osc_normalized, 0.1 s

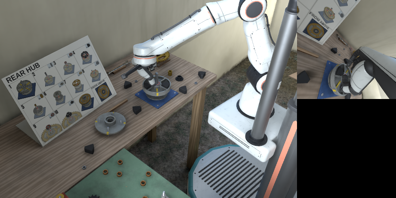R 441 327 101, -6 -37 -93, 97 -25 4, 22, tips 24 36 155, 24 97 157, 9 62 105, -14 57 94, -30 55 84. Base. Camera -482 1052 957, 61 -47 -64, -62 -78 -1

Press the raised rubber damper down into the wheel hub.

[-0.001, 0.005, -0.011, 0.000, 0.000, 0.000, 0.68, 0.000, 0.000, 0.000, 0.000, 0.000, 0.000, 0.000, 0.000, 0.000, 0.000, 0.000, 0.000, 0.000, 0.000, 0.000, 0.000, 0.000, 0.000]
